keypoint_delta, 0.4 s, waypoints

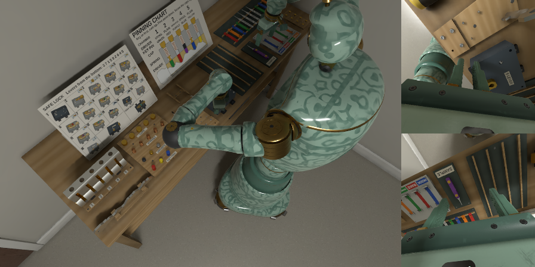R 338 903 960, 0 100 0, -75 0 -66, 83. L 109 1017 633, 0 100 1, -10 0 100, 18. Base. Camera 1950, 4 89 45, 100 -4 0

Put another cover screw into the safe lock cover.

R500500500 L482528478479499491520499508 B500500500
